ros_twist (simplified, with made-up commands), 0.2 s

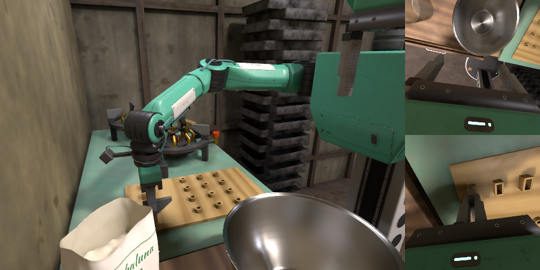R 747 -70 62, 0 0 -100, -8 -100 0, 9. L 507 279 377, 0 0 -100, 0 -100 0, 110. Base. Camera 828 445 420, -38 -87 -32, -92 40 0

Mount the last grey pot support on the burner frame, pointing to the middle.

right_twist: {linear: {x: -0.002, y: -0.004, z: -0.005}, angular: {x: 0.00, y: 0.00, z: 0.00}}
right_gripper: {position: 0.000}
left_twist: {linear: {x: 0.000, y: 0.000, z: 0.000}, angular: {x: 0.00, y: 0.00, z: 0.00}}
left_gripper: {position: 0.110}
cmd_vel: {linear: {x: 0.000, y: 0.000}, angular: {z: 0.00}}
